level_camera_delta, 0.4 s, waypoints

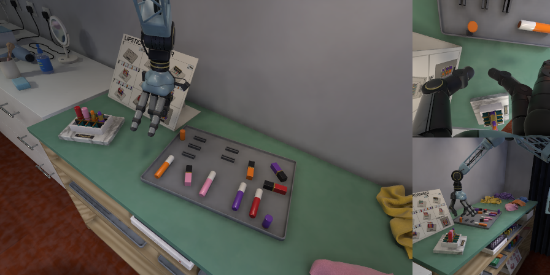R -133 475 668, -4 100 -5, -33 -7 -94, 27, tips 0 -26 176, 30 118 162, 0 24 178, -30 122 159. Camera 581, 5 65 76, 100 -8 0

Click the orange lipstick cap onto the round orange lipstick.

R576524493501514500500t500500500i500503497m500500500r500503497
